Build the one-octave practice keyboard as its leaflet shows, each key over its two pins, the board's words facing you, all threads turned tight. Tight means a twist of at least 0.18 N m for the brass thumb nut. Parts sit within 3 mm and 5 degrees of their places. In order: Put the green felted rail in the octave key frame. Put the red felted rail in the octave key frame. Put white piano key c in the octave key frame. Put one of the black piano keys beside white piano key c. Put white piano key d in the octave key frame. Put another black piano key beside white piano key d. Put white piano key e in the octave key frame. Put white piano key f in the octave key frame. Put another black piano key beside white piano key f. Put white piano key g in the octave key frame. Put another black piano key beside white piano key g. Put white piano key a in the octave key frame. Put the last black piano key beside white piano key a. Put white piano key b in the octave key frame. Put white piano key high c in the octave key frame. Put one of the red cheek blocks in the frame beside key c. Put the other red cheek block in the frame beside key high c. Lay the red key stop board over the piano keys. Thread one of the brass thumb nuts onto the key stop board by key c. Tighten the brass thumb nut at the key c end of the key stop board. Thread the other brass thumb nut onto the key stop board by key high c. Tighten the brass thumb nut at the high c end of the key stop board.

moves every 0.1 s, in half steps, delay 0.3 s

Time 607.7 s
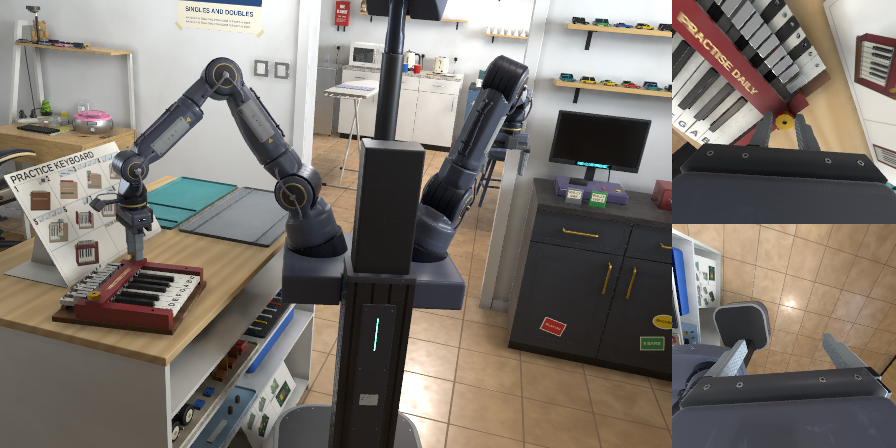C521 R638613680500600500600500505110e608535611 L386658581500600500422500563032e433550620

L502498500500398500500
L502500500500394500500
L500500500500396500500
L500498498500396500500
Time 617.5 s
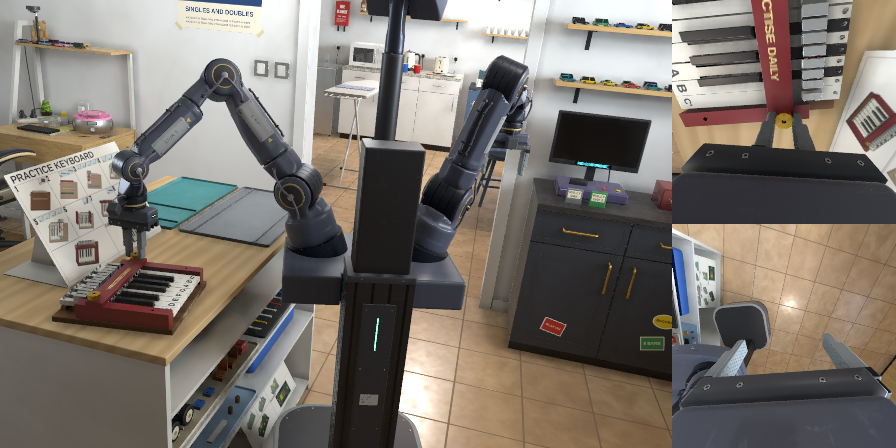C521 R639613680500600500600500505110e608535611 L386658581500600500410500544023e432550621

L500500498500604500500
L500500498500602500500
L500500498502604500500
L500500498502604500500
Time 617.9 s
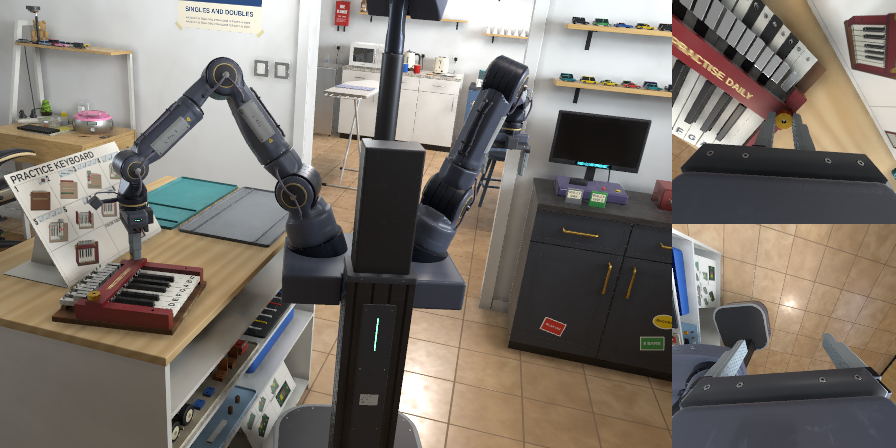C521 R639613680500600500600500505110e608535611 L386658581500600500468500595023e434549617

L500500498500604500500
L500500498500606502500
L499500496500606502500
L499500496500604500500
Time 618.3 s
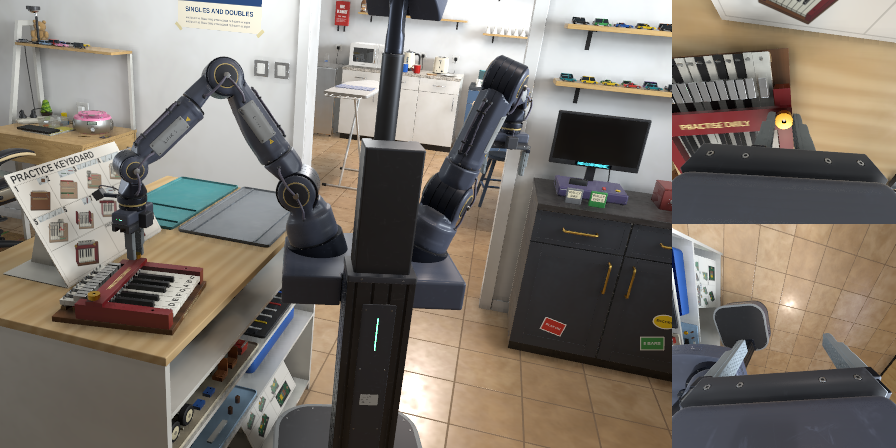C521 R639613680500600500600500505110e608535611 L386658581501600500552500585023e435548614

L499500496500604500500
L500500498500604500500
L500500498500604500500
L499500496500602500500
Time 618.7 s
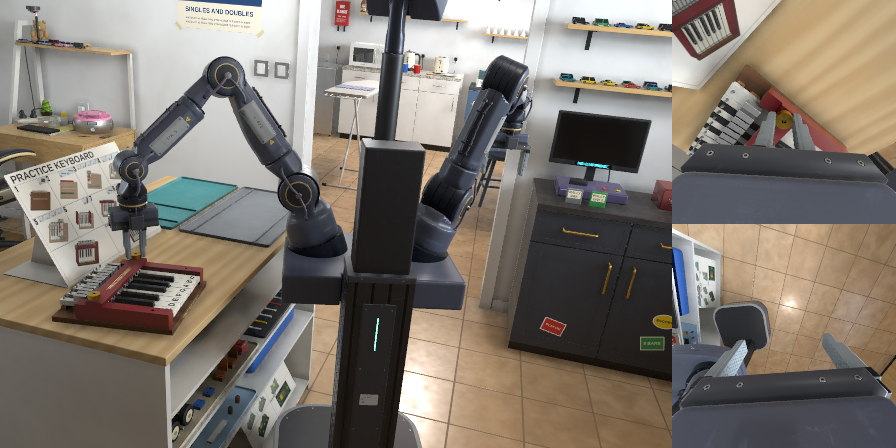C521 R639613680500600500600500505110e608535611 L386658581500600500594500533023e436548612

L499500496500586500500
L499500496500542500500
L499500496500512500500
hold
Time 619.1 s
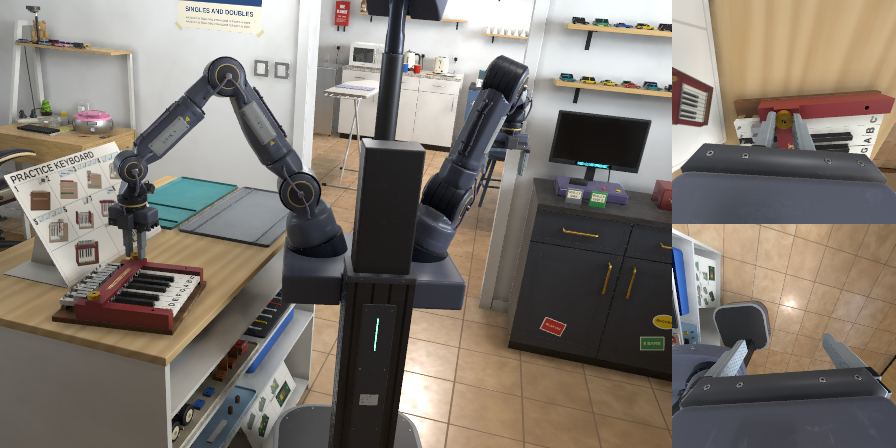C521 R639613680500600500600500505110e608535611 L386659581500600500591500458023e436547610

hold
L500500500500500500500
hold
hold
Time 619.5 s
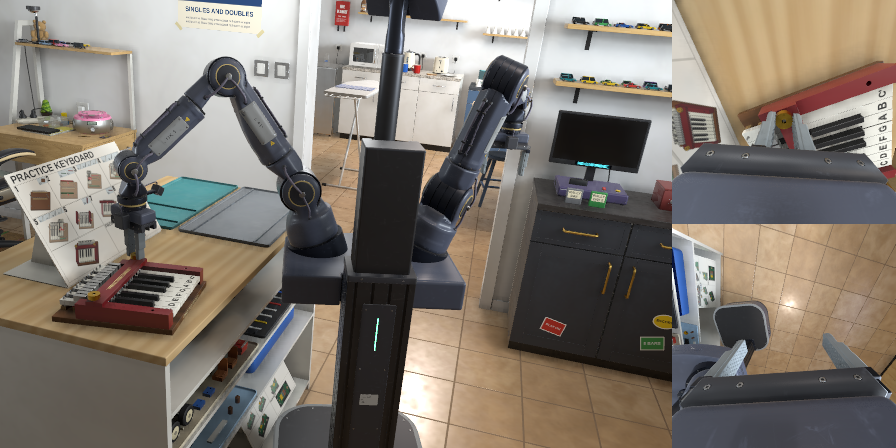C521 R639613680500600500600500505110e608535611 L386659581501600500585500447023e436547610

hold
L500500500500500500500
hold
hold
hold
L500500500500500500510
L500500500500500500509
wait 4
L502498500500492500500
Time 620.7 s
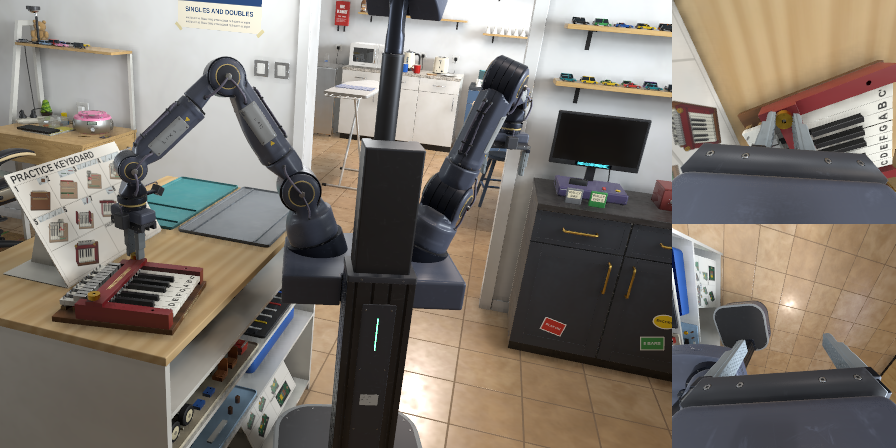C521 R639613680500600500600500505110e608535611 L386659581500600500585500447032e436547610

L502498498500454500500
L502500498500416500500
L500500498500398500500
L500500498500394500500
